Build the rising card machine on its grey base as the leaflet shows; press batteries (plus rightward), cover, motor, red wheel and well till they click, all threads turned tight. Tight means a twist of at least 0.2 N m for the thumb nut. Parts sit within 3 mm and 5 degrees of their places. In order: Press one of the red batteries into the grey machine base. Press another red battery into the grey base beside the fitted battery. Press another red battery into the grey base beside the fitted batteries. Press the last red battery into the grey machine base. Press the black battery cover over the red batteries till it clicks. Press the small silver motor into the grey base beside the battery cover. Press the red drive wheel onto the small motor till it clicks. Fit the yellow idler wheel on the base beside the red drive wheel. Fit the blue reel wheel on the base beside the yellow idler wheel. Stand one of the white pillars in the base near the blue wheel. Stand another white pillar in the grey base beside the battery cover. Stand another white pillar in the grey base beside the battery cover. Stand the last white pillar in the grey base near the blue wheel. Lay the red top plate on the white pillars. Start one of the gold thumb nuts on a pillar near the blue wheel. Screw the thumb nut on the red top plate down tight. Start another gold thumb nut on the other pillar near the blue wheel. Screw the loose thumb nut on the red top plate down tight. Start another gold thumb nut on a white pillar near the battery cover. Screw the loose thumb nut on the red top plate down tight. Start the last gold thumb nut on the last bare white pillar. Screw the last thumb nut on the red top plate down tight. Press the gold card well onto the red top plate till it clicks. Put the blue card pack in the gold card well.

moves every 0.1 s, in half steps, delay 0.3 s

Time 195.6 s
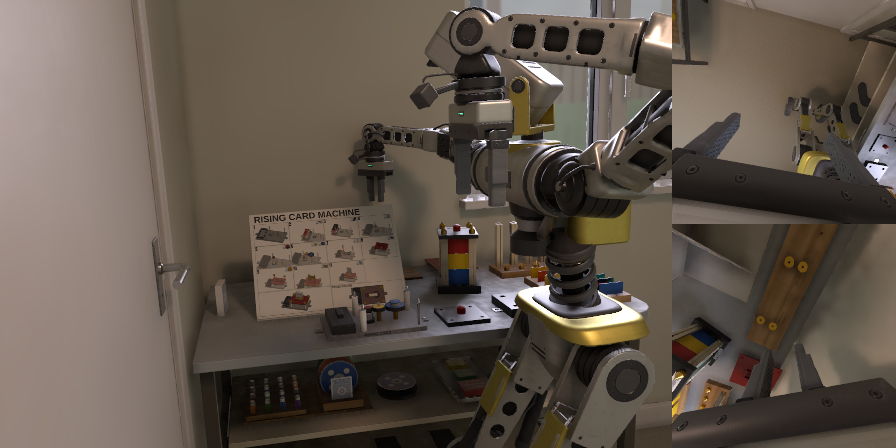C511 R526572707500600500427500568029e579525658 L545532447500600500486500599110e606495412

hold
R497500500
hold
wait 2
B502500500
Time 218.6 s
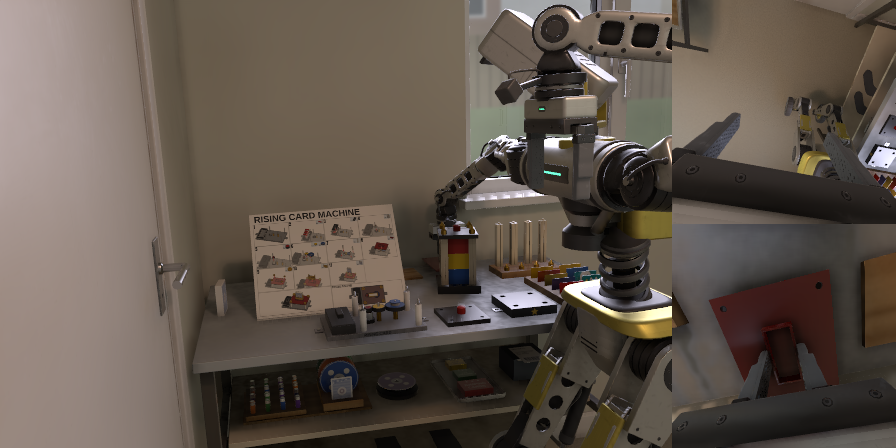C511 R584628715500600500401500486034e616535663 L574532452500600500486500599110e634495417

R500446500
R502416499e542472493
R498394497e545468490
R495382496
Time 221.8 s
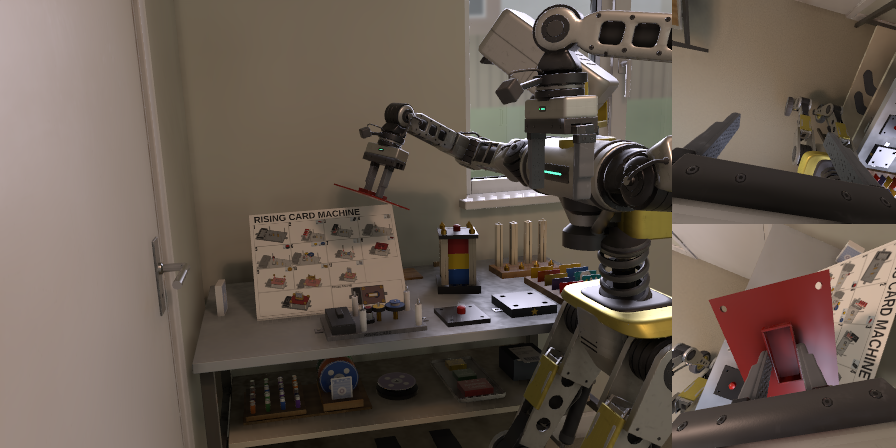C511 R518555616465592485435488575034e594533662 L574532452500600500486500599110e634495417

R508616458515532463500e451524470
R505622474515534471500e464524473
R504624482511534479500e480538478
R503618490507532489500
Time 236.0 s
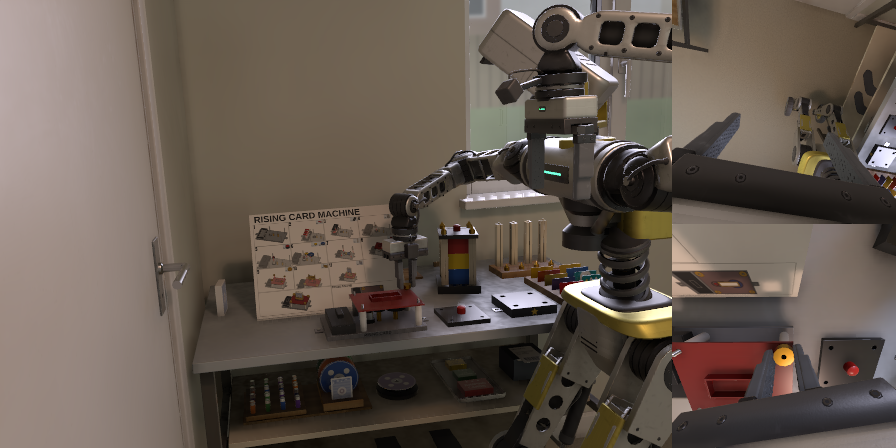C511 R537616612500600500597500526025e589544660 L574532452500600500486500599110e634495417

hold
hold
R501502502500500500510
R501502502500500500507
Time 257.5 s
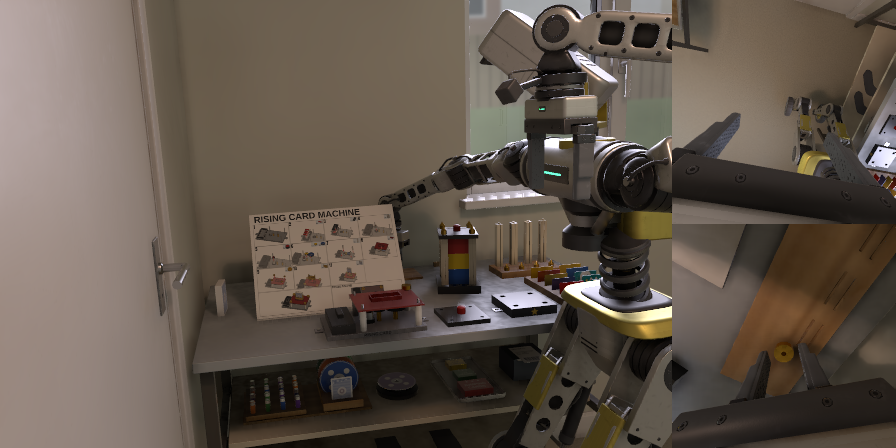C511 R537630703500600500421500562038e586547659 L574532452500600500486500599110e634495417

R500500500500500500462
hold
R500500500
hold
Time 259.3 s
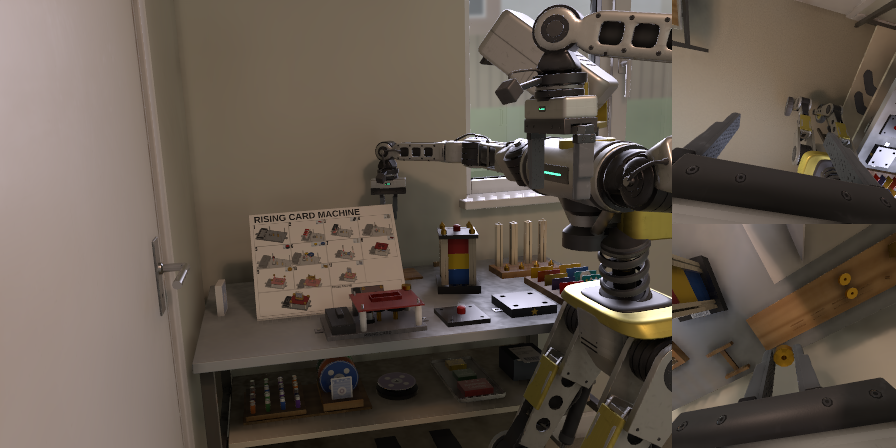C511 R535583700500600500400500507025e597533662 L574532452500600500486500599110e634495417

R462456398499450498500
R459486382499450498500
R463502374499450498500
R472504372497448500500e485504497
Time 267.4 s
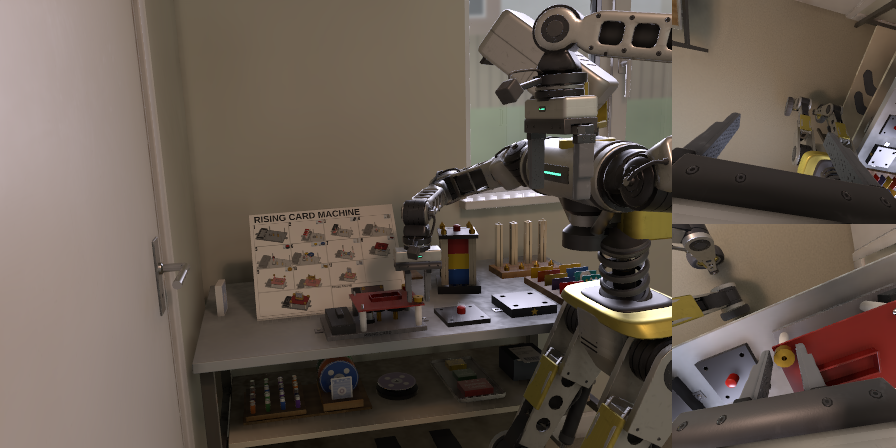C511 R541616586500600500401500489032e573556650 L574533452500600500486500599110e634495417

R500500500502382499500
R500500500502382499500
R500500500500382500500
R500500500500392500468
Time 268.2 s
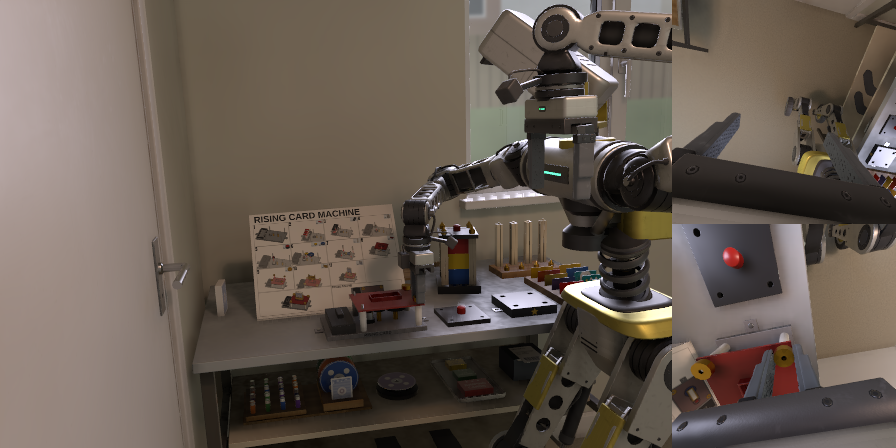C511 R541616586500600500524500403025e572553651 L574532452500600500486500599110e634495417

R500500500500550500500
R500500500500594500500
R500500500500614500500
R500500500500618500500
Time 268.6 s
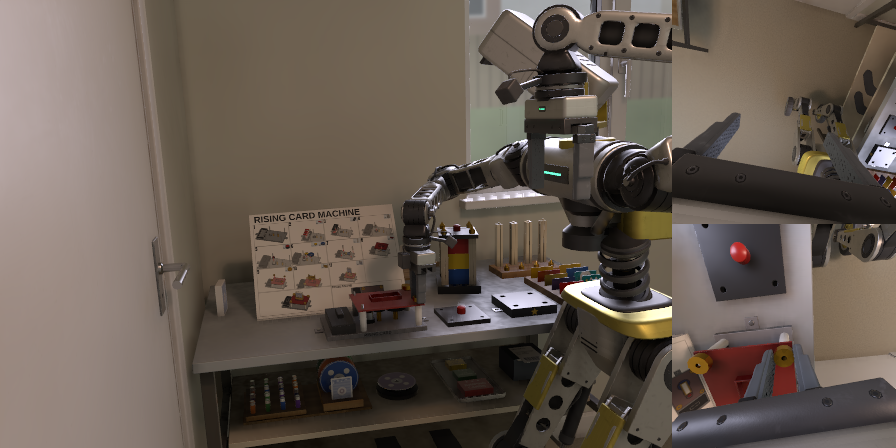C511 R541616586500600500521500402025e572553651 L574532452500600500486500599110e634495417

R500500500500618500500e500500500
R500500500500616500500
R500500500500616500500
R500500500500618500500
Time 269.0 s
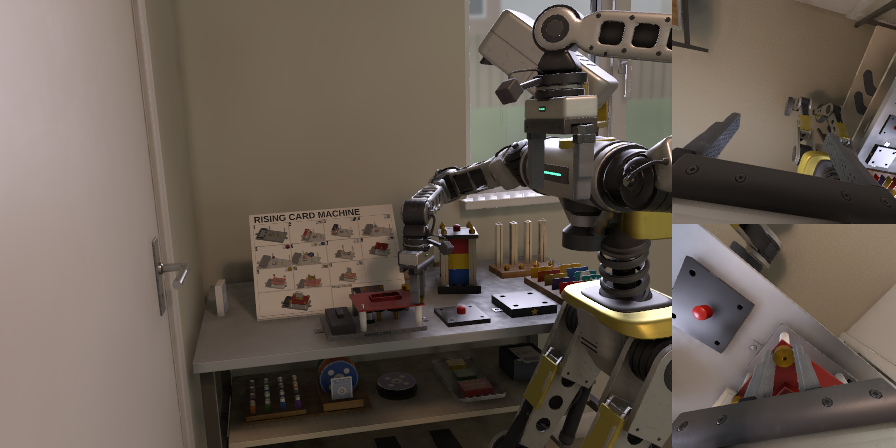C511 R541616585500600500440500420025e572555650 L574532452500600500486500599110e634495417

R500500500500618500500
R500500500500618500500
R500500500498618501500
R500500500498618501500
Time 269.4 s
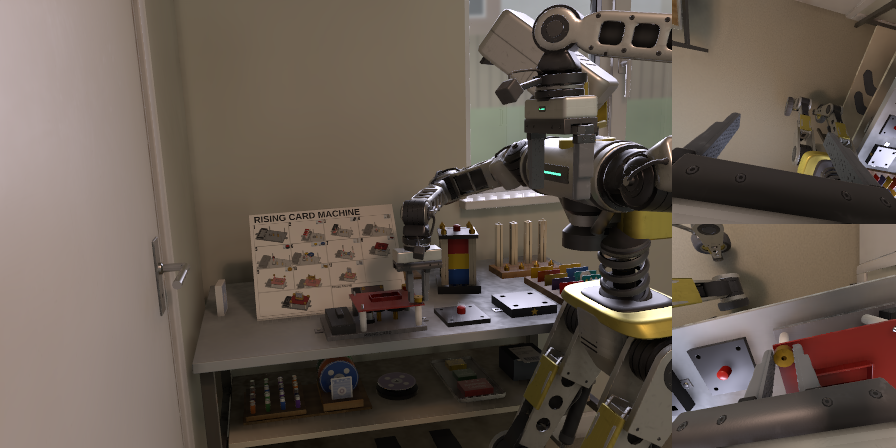C511 R541616585500600500400500496025e572556650 L574532452500600500486500599110e634495417

R500500500500616500500
R500500500500616500500
R500500500500618500500
R500500500500618500500e502504499
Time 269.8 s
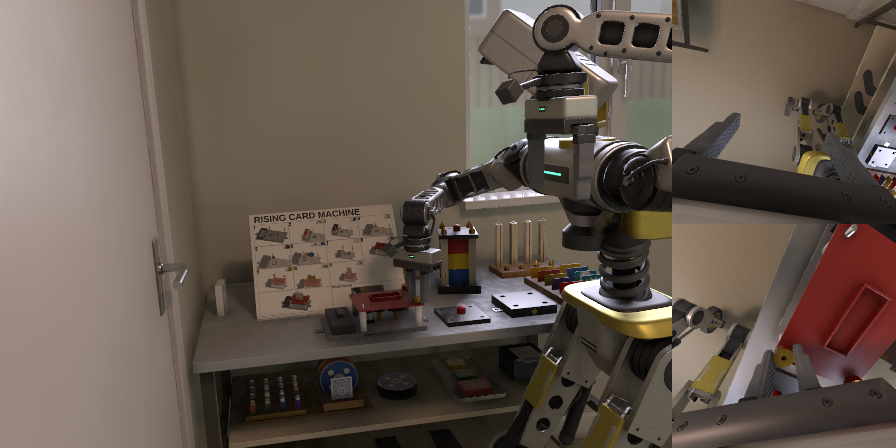C511 R541616585500600500434500575025e574558650 L574532452500600500486500599110e634495417

R500500500500618500500
R500500500500618500500
R500500500500616500500
R500500500500616500500
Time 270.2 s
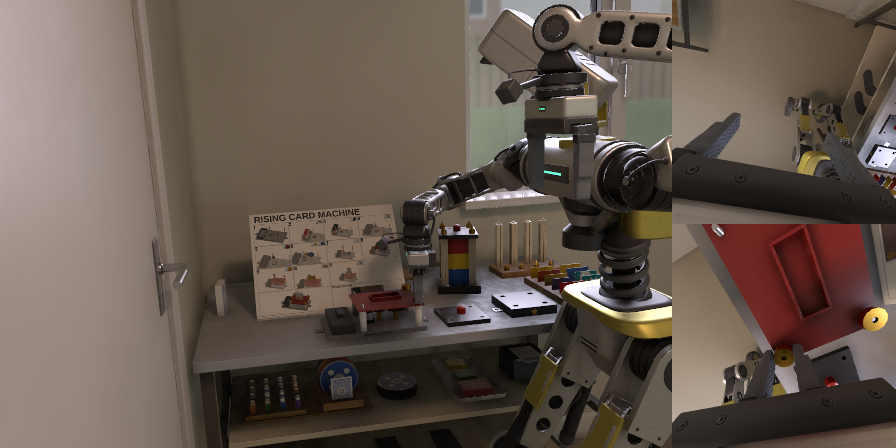C511 R541616586500600500517500599025e574560650 L574532452500600500486500599110e634495417

R500500500500618500500
R500500500500610500500
R500500500500568500500
R500500500500524500500
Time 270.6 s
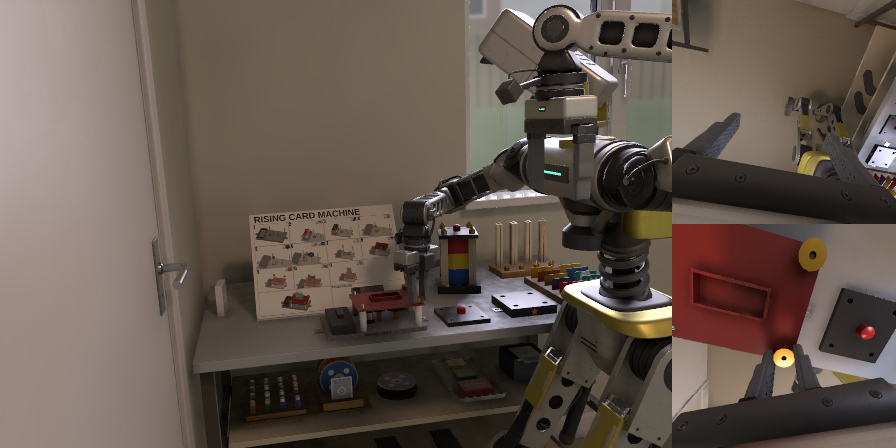C511 R541616586500600500587500549025e575562649 L574533452500600500486500599110e634495417

hold
hold
R500498500500500500510
R500498500500500500507
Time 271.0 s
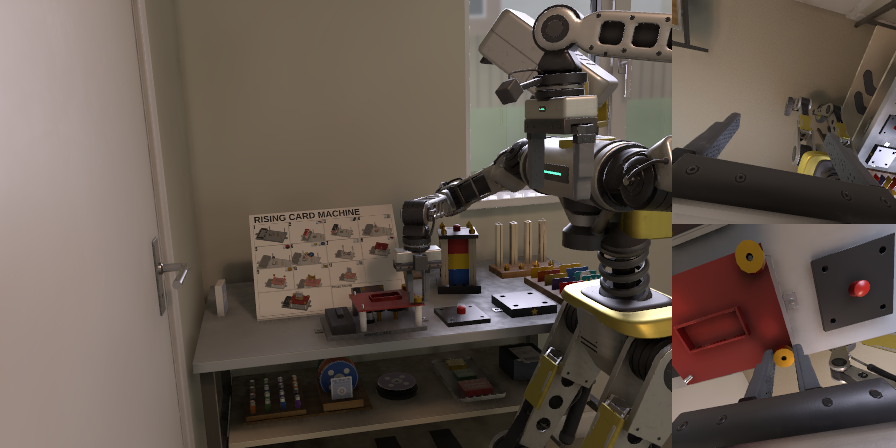C511 R541616586500600500600500509025e576564649 L574532452500600500486500599110e634495417

hold
hold
R500500500500490500500
R500502500500450500500
R500502500500406500500
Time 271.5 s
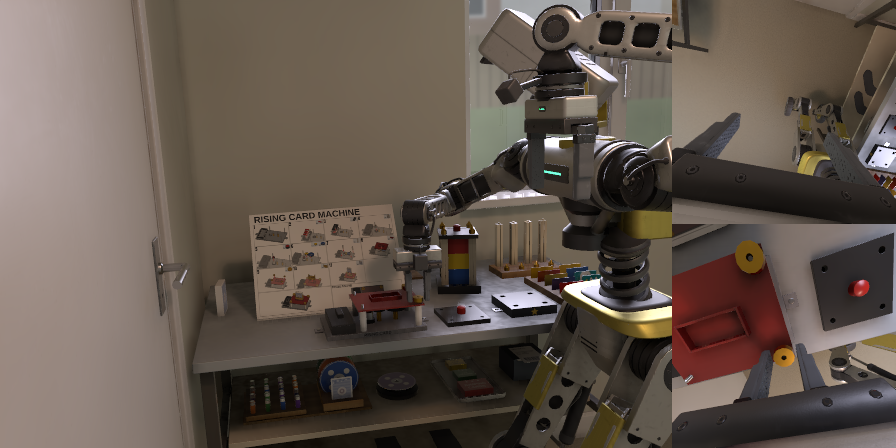C511 R541616586500600500600500509032e576564649 L574532452500600500486500599110e634495417

R500500500500386500500e494482505
R500498500500384500500
R502500499500384500500
R500500500500382500500
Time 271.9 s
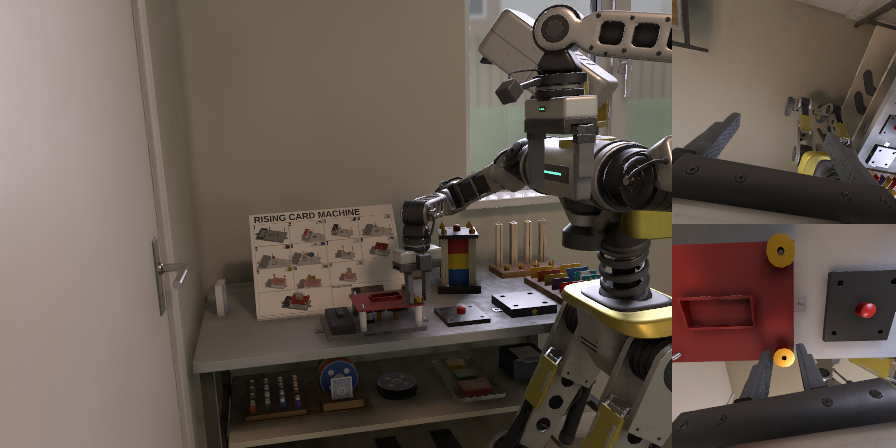C511 R541616586500600500590500544032e575563649 L574532452500600500486500599110e634495417

R500500500500382500500
R500500500500384500500
R500500500500384500500
R500500500500382500500
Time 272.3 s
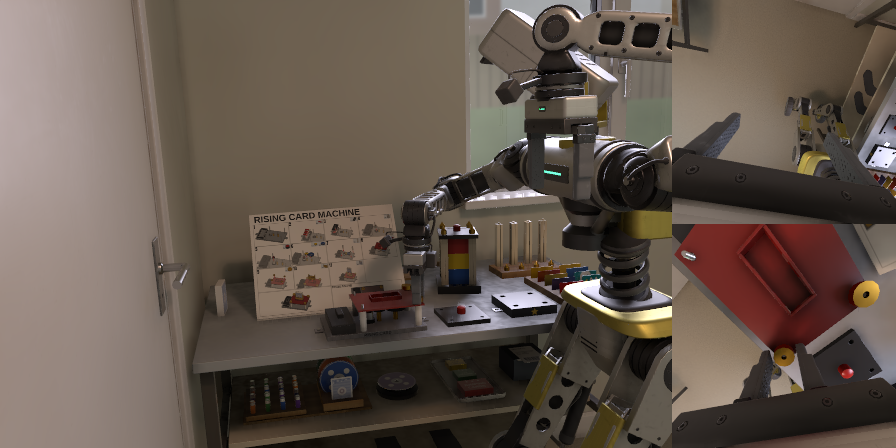C511 R541616585500600500522500598032e574560650 L574532452500600500486500599110e634495417

R500500500500382500500
R500500500500382500500
R500500500500382500500
R500500500500384500500
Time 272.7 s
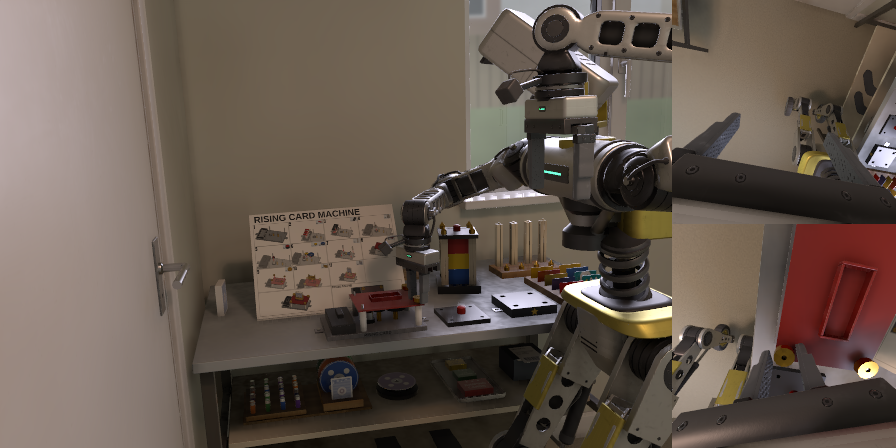C511 R541616585500600500438500578032e574558650 L574532452500600500486500599110e634495417

R500500500500384500500
R500500500500382500500e494486502
R500500500500382500500
R500500500500384500500
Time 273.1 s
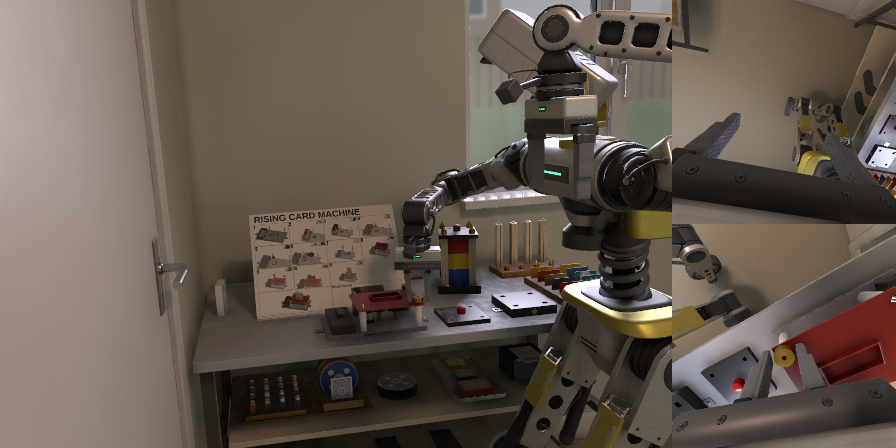C511 R542616585500600500400500501032e573557650 L574532452500600500486500599110e634495417

R500500500500384500500
R500500500500382500500
R500500500500382500500
R500500500500390500468
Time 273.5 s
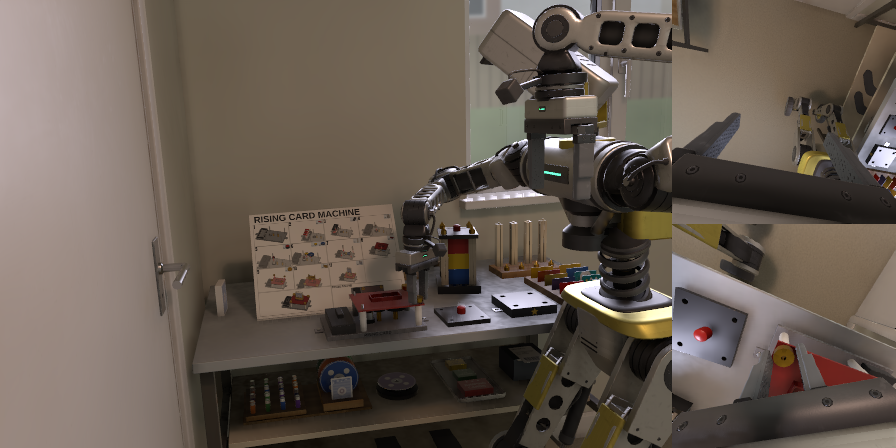C511 R541616585500600500437500423032e572554651 L574532452500600500486500599110e634495417

R500500500500432500500
hold
hold
R500500500500508500500
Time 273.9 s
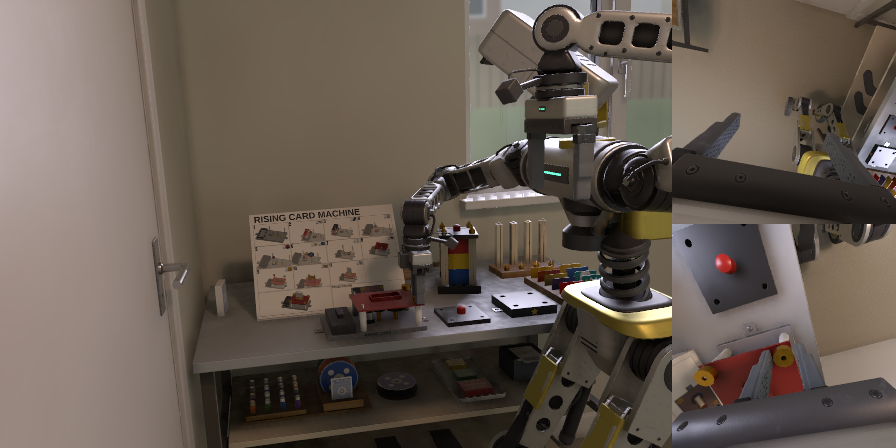C511 R542616585500600499518499402026e572553651 L574532452500600500486500599110e634495417

R500500500500548500500
R500500500500594500500
R500500500500614500500
R500500500500616500500
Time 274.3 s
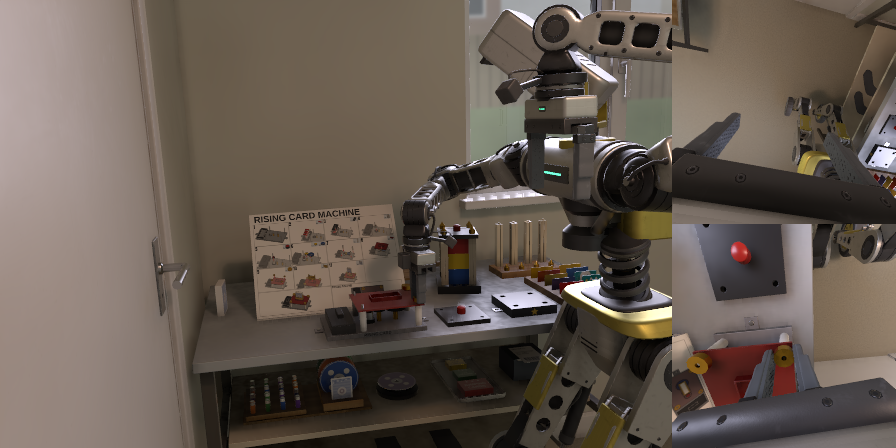C511 R542616586500600500526500403024e572553651 L574532452500600500486500599110e634495417

R500500500500618500500e499500498
R500500500500618500500
R500500500500618500500
R500500500500618500500
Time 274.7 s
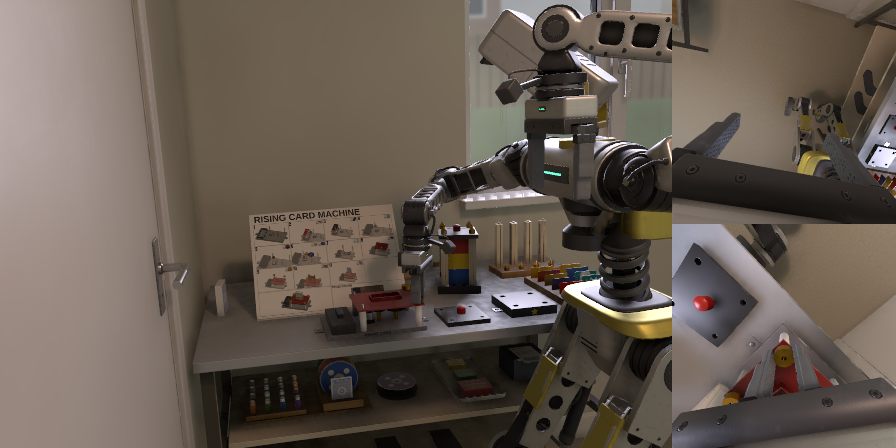C511 R542616585500600500450500413024e572555651 L574532452500600500486500599110e634495417

R500500500500618500500
R500500500500616500500
R500500500500616500500
R500500500500618500500
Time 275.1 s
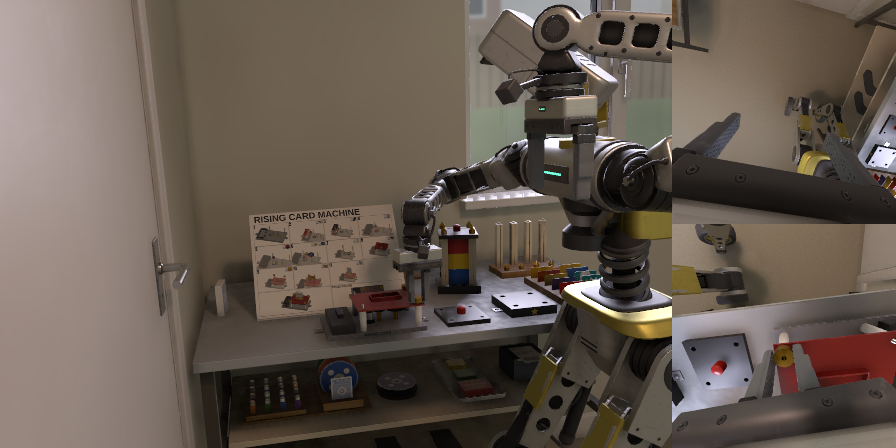C511 R541616585500600500401500485024e573556650 L574532452500600500486500599110e634495417

R500500500500618500500
R500500500500618500500
R500500500500618500500
R500500500498616501500e503502500
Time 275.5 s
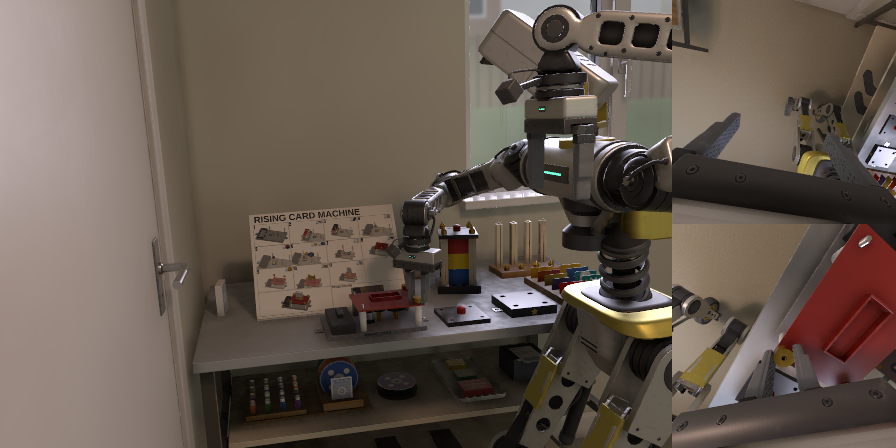C511 R541616585500600500426500567024e573558650 L574532452500600500486500599110e634495417

R502500499498616501500
R502500499500618500500
R502500499500618500500
R502500499500618500500
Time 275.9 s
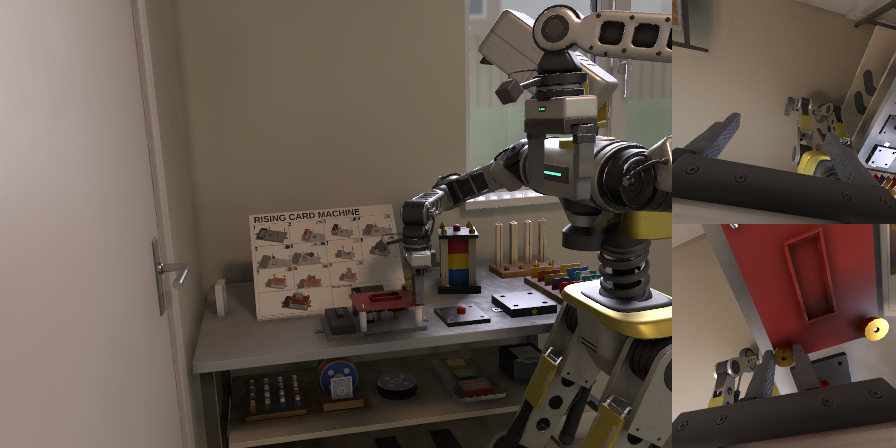C511 R541616586500600500506500600024e574560650 L574533452500600500486500599110e634495417

R502500499498618501500
R502500499498608501500
R502500499500566500500
R502500499500524500500
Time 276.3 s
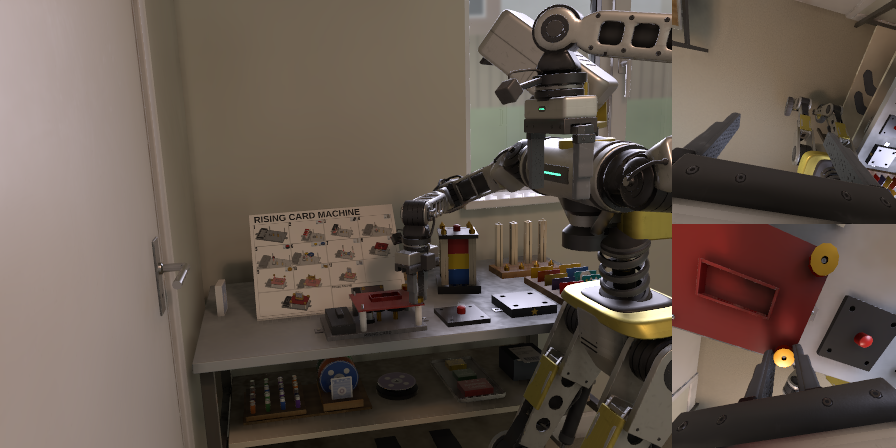C511 R541616586500600501582500558024e575562649 L574532452500600500486500599110e634495417

hold
hold
R502498499499498498510
R502498499499498498508
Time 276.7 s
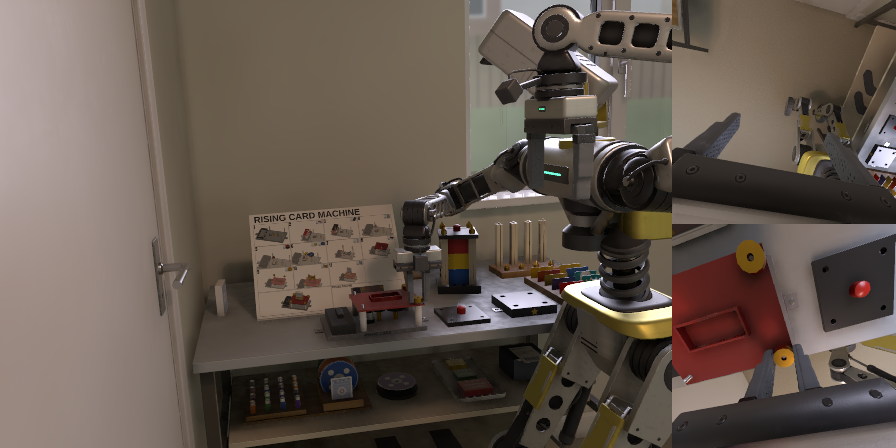C511 R541616586500600501600500509024e576564649 L574532452500600500486500599110e634495417

hold
R498500501
R498502501500492500500
R500500500500452500500
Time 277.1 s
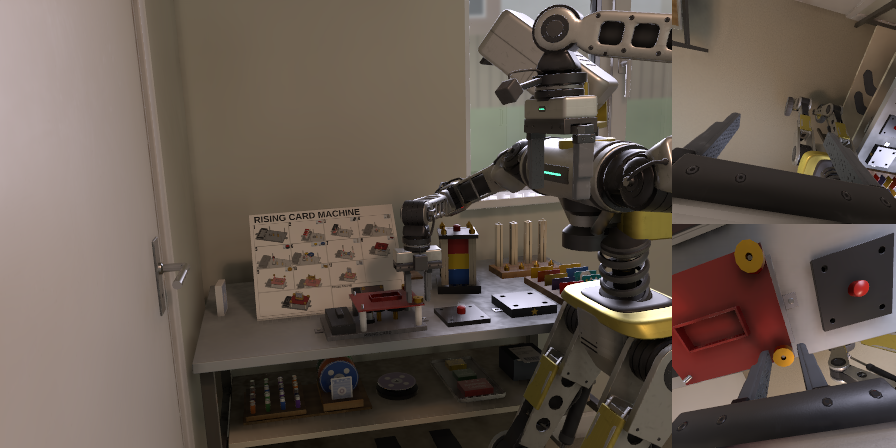C511 R542616585501600500600499509033e576564649 L574532452500600500486500599110e634495417

R500500500500406500500
R500500500498386501500
R500500500498384501500e495482504
R500500500501382502500
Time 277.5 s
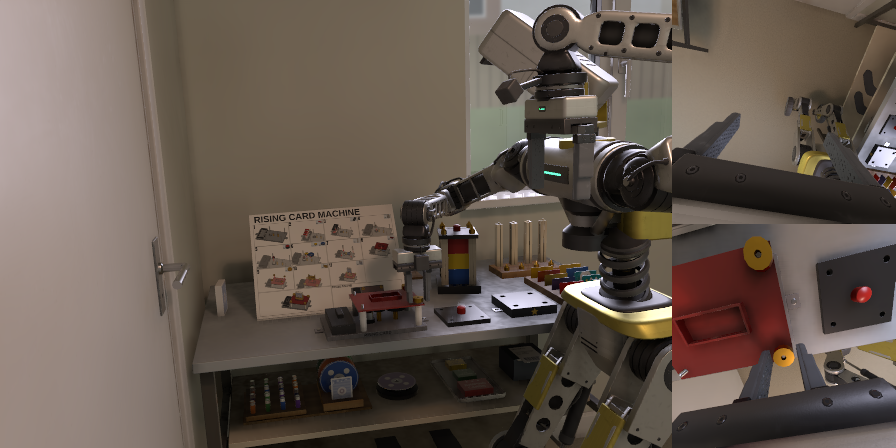C511 R542616585501600500597499525032e575564649 L574532452500600500486500599110e634495417

R498500501501382502500
R500500500500384500500
R500500500500384500500
R500500500500382500500
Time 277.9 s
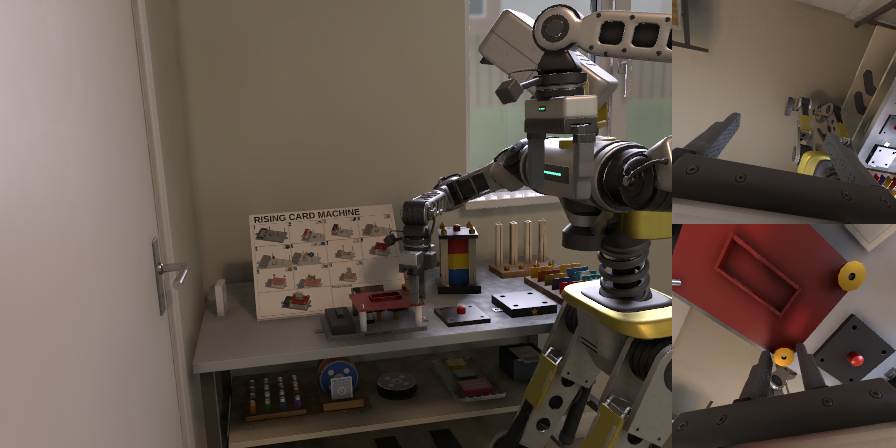C511 R542616585500600500543500590032e574560650 L574532452500600500486500599110e634495417

R500500500500382500500
R500498500500384500500
R500500500500384500500
R500500500500382500500
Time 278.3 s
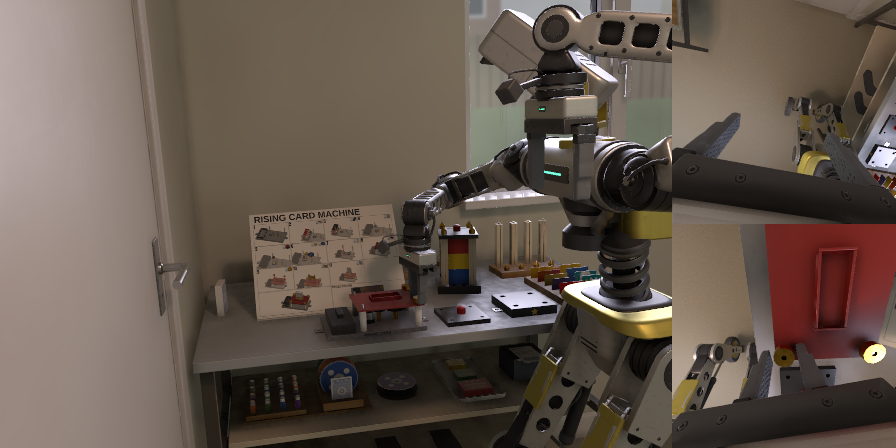C511 R542616586500600500457500590032e574559650 L574533452500600500486500599110e634495417

R500500500500382500500
R500500500500382500500e494484502
R500500500500382500500
R500500500500384500500
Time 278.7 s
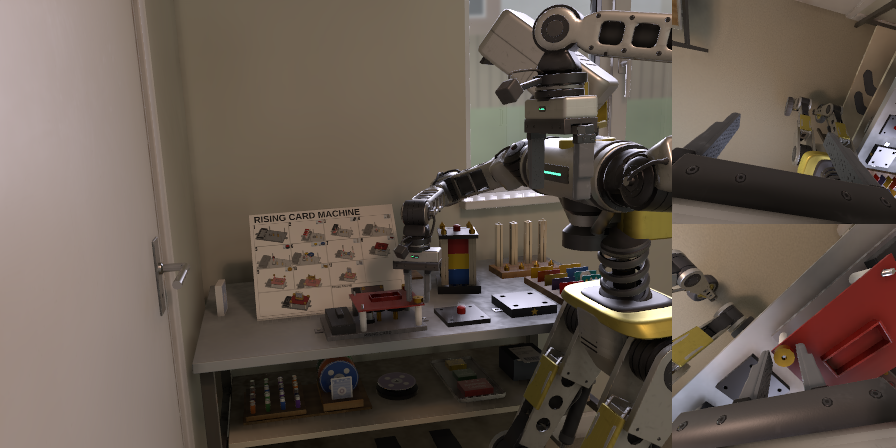C511 R541616585500600500403500523032e573557650 L574532452500600500486500599110e634495417

R500500500500384500500
R500500500500382500500
R500500500500382500500
R500500500500384500500
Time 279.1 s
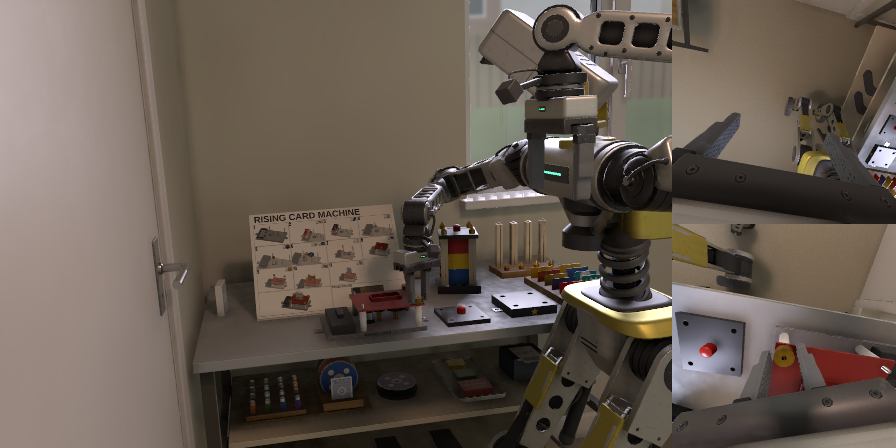C511 R541616585500600500421500439032e572554651 L574532452500600500486500599110e634495417

R500500500500392500468
R500500500500432500500
R500500500501476502500
hold
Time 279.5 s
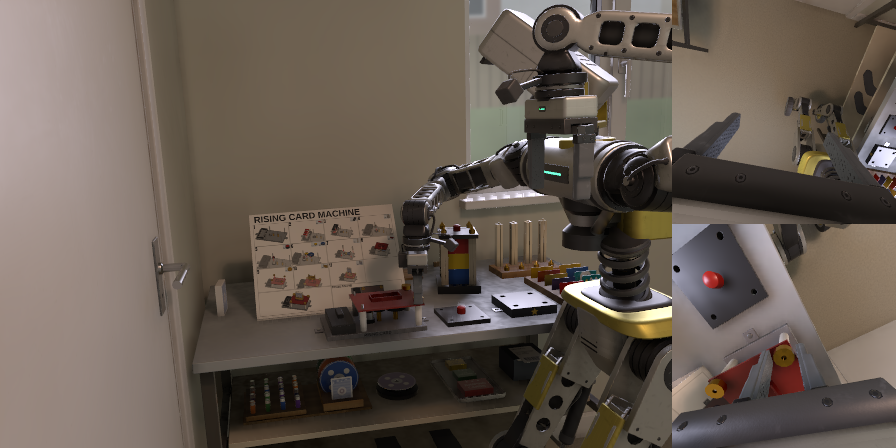C511 R541616585500600500498500400032e572553651 L574532452500600500486500599110e634495417

R499500498500508500500
R500500500500550500500
R500500500500594500500
R500500500500614500500
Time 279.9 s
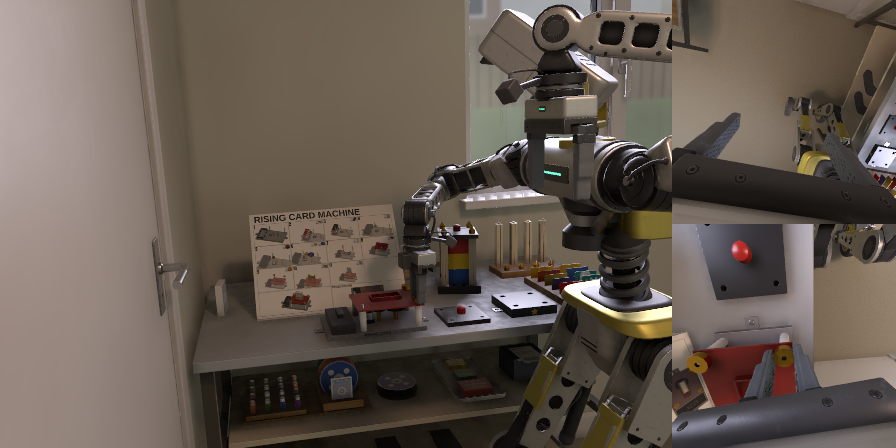C511 R542616586500600500528500404024e572553651 L574532452500600500486500599110e634495417

R500500500500616500500
R500500500500616500500e500502500
R500500500500618500500
R500500500500618500500
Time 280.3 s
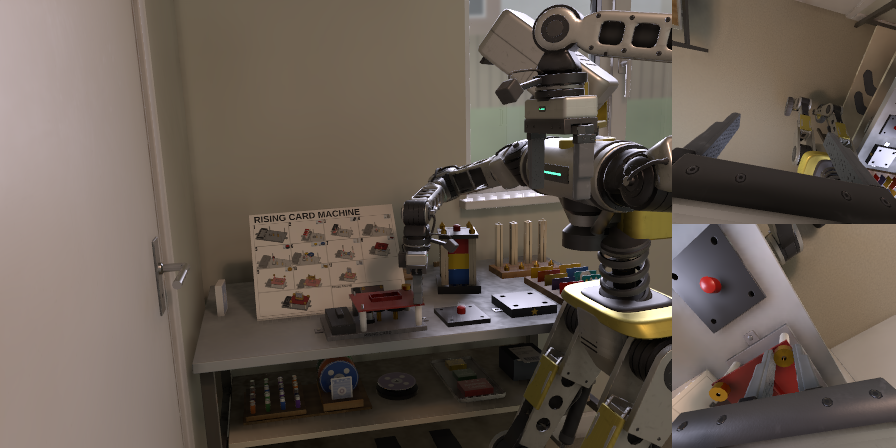C511 R542616585500600500470500405024e572554651 L574532452500600500486500599110e634495417

R500500500500618500500
R500500500500618500500
R500500500498618501500
R500500500498616501500
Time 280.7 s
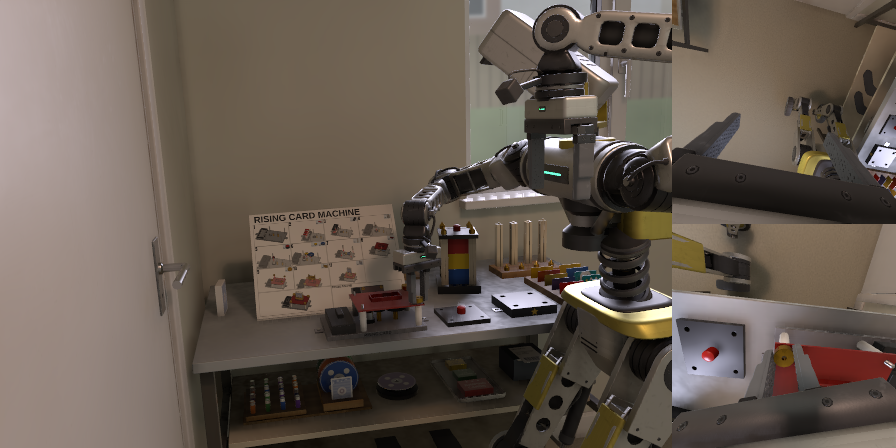C511 R541616585500600500407500463024e572556650 L574532452500600500486500599110e634495417

R500500500500616500500
R500500500500618500500
R500500500500618500500e502504499
R500500500500618500500
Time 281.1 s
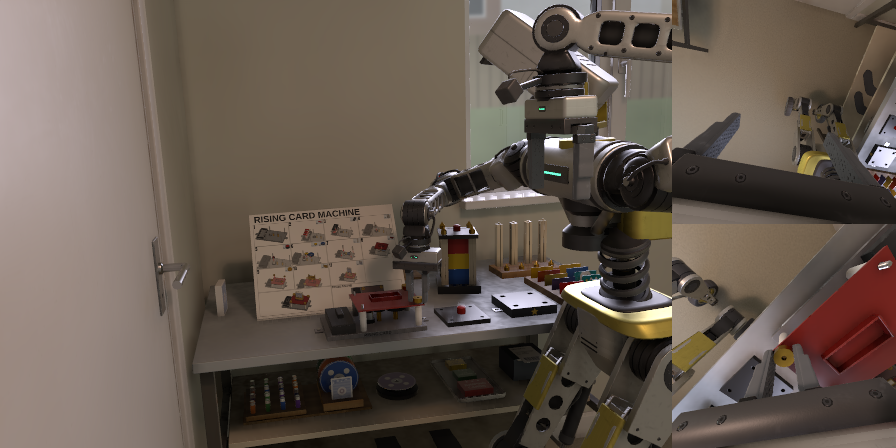C511 R541616585500600500413500549024e573558650 L574532452500600500486500599110e634495417

R500500500500618500500
R502500499500616500500
R502500499500616500500
R502500499500618500500
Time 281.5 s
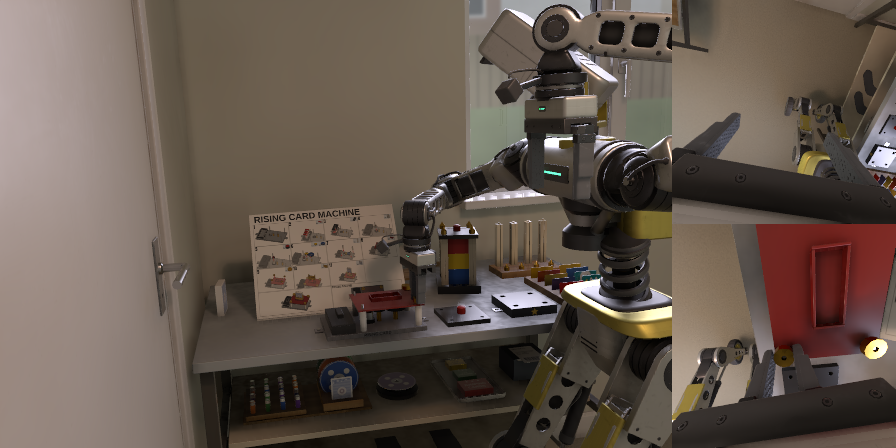C511 R541616585500600500484500599024e574559650 L574532452500600500486500599110e634495417

R502500499500618500500
R502500499500618500500e503506500
R502500499500610500500
R500500500500570500500
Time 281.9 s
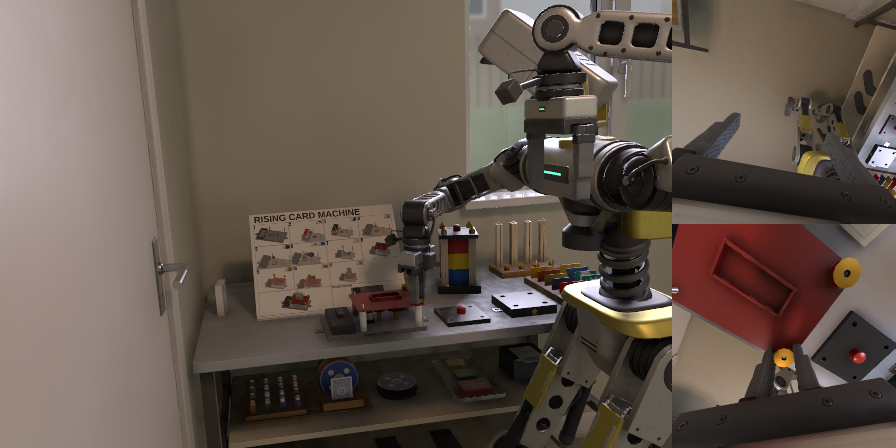C511 R541616586500600500567500575024e575562649 L574532452500600500486500599110e634495417

R500500500500526500500
R500500500500506500500
hold
R500500500500500500510
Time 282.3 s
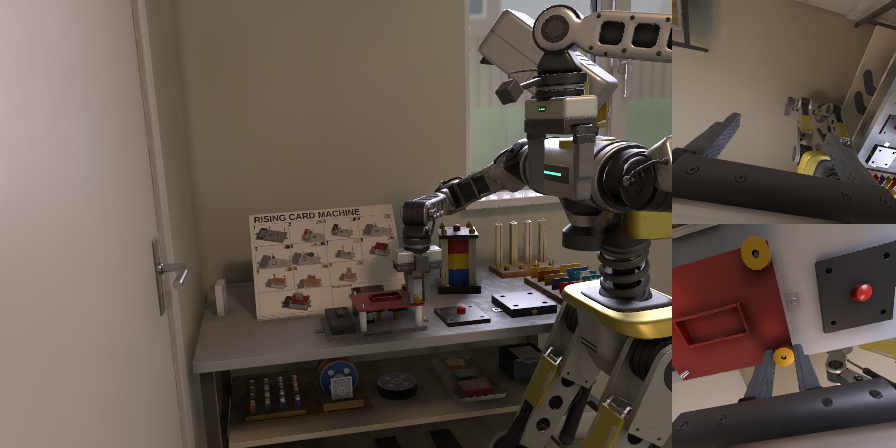C511 R541616585500600500599500512025e575563649 L574533452500600500486500599110e634495417

R500500500500500500508
hold
hold
R500496500
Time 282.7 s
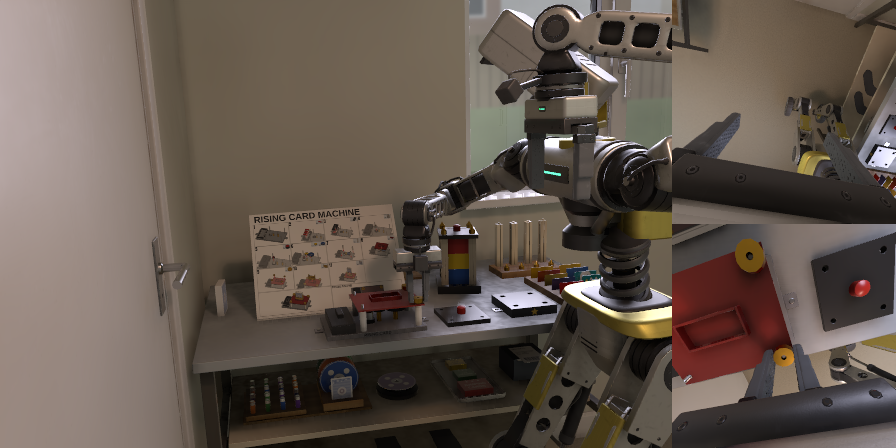C511 R541616585500600500600500509033e575563649 L574532452500600500486500599110e634495417

R500474500
R500446503500496500500
R501416507499490498500
R503392510498482497500
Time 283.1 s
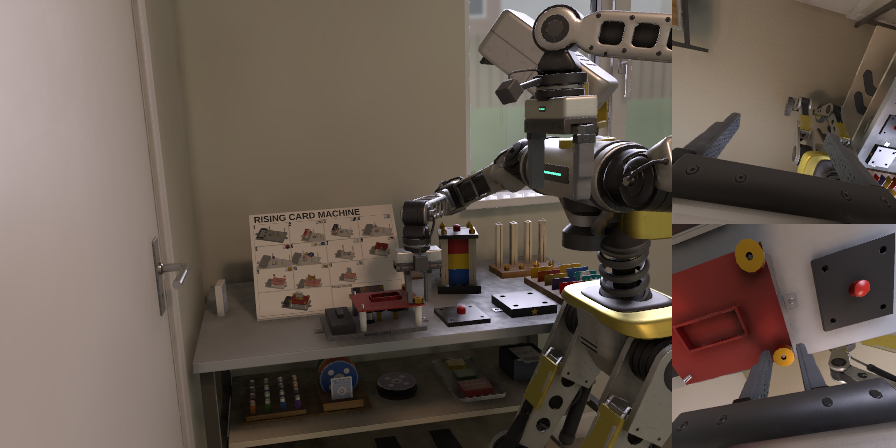C511 R541616585500600500600500509033e575563649 L574532452500600500486500599110e634495417

R504380522495478496500
R506378534492478499505
R509386554490478503500
R514402573489476506500
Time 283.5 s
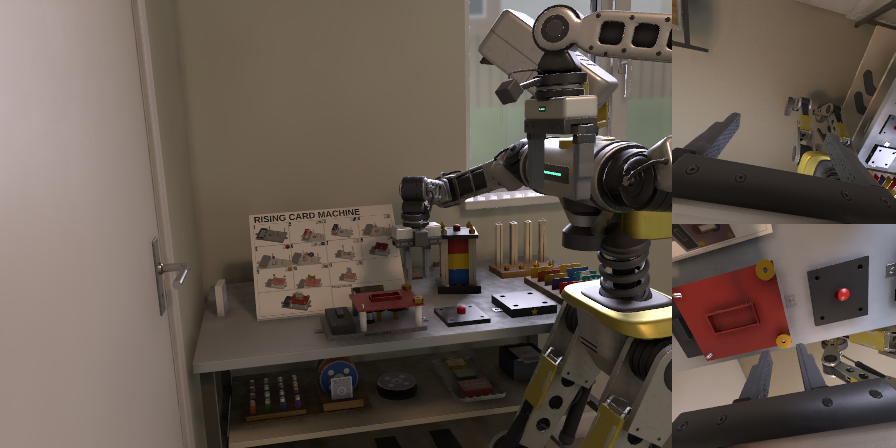C511 R542599587501600499599499517033e573557650 L574532452500600500486500599110e634495417

R518430592494478505500
R518458602496480505500
R519480612498480507500e647392513
R522492622501478507500
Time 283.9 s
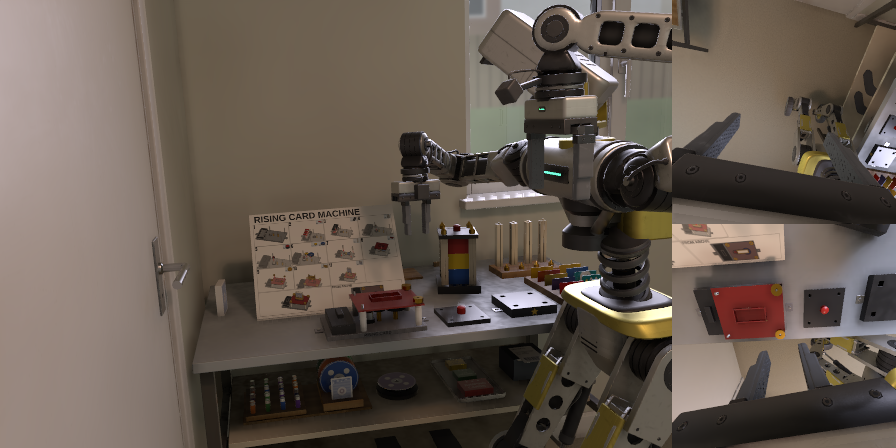C511 R544574598499600492594503534038e583542658 L574533452500600500486500599110e634495417

R522498630503478510500
R522500630504478512500
R524500628507478512500
R524500628511476511500e559494482
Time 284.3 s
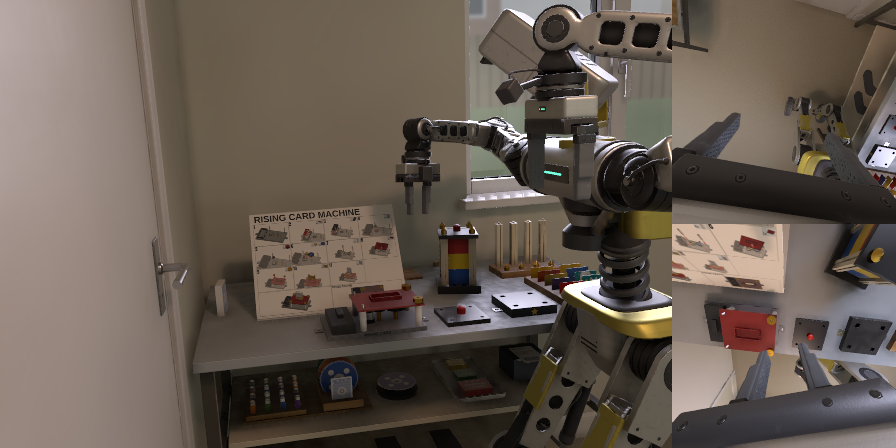C511 R548568623496599490587508548038e614520662 L574532452500600500486500599110e634495417

R522500627513476507500e535506490
R522500627513478500500
R524500628511478494500
R522502630511476491500
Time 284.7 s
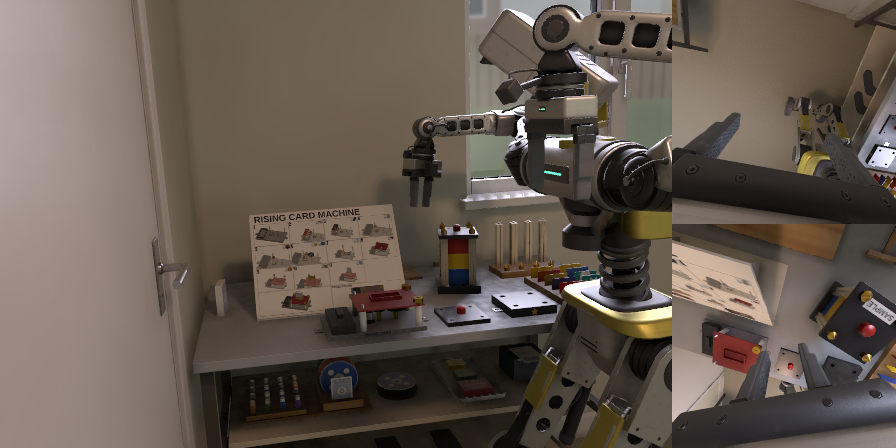C511 R553568651488599493577514562038e632514657 L574533452500600500486500599110e634495417

R520506624510476490500
R519510617507478489500
R515514592503482488500e457520516
R508520557501488489500
